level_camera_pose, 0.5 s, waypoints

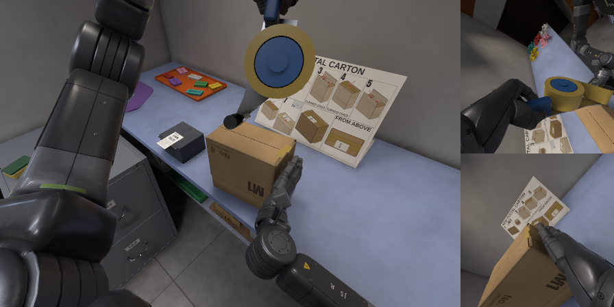R 67 409 386, -43 8 90, 90 16 41, 29, tips 56 104 74, 27 143 97, 4 153 102, -18 145 97, -41 125 83. L 67 69 419, 18 95 25, -83 1 55, 14, tips 22 -33 124, 17 -64 126, 5 -61 125, -12 -54 120, -27 -56 109. Base. Head 35 40. Camera 1355, -3 68 73, 100 4 0
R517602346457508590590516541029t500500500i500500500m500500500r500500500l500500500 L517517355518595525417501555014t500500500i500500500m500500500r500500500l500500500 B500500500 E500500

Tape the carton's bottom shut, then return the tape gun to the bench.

Rr500499501l500501499 L517517355518595524417502555001t491483494i503511497m500505498r500501499l500499500 E499500
